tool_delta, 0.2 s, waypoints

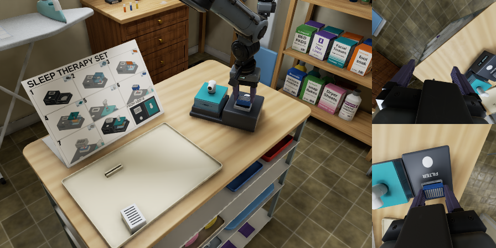R 219 621 877, 14 99 10, 92 -9 -38, 49. L 325 516 1234, 0 100 0, -15 0 -99, 94. Base. Camera 742, 1 65 76, 100 -1 0

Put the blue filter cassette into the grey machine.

R498499503499502500490 L500500500 B500500500
